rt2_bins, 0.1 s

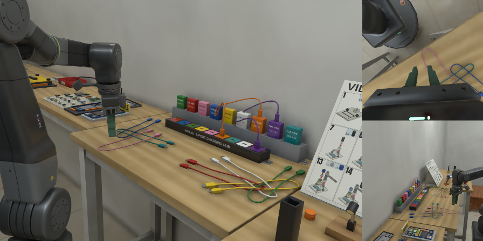R 334 130 66, 5 3 -100, 45 89 6, 26. Base. Camera -130 -672 385, 65 70 -29, 74 -67 4

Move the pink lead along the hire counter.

0 126 130 124 125 131 132 195 128 128 128
